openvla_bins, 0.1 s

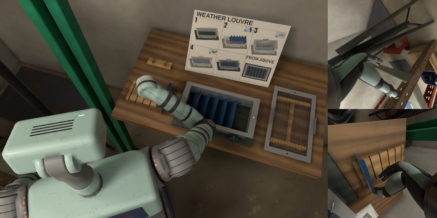R -13 -80 1181, 69 -8 72, -72 6 69, 29, tips 12 19 104, 18 60 106, 3 60 105. L -457 227 1289, -56 81 17, 49 49 -72, 81, tips 13 10 103, 18 -89 104, 3 -90 105. Base. Camera 1968, -5 -45 -89

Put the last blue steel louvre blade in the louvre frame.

128 128 128 128 128 128 92 128 128 128 128 128 128 128 128 128 128 128 128 128 128 128 255 128 128 128 128 128 128 128 128 128 128 128 128
